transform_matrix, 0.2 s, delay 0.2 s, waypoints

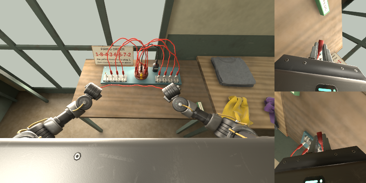R 497 -251 108, 36 -34 -87, -61 62 -50, 16. L 528 311 98, 45 34 -83, 58 60 56, 16. Base. Head 0 60. Camera 117 0 817, 50 0 -87, 0 -100 0
right matrix: -0.707 -0.607 0.364 0.497 -0.707 0.619 -0.342 -0.251 -0.018 -0.499 -0.867 0.108; gripper: 0.016
left matrix: -0.683 0.576 0.449 0.528 0.726 0.599 0.337 0.311 -0.075 0.557 -0.827 0.098; gripper: 0.016
base: 0.000 0.000 0.000
head: -0.001 1.048

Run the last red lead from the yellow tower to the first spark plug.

right matrix: -0.772 -0.269 0.575 0.547 -0.483 0.837 -0.256 -0.192 -0.413 -0.476 -0.777 0.141; gripper: 0.000
left matrix: -0.704 0.271 0.656 0.578 0.523 0.823 0.221 0.315 -0.480 0.499 -0.721 0.121; gripper: 0.000
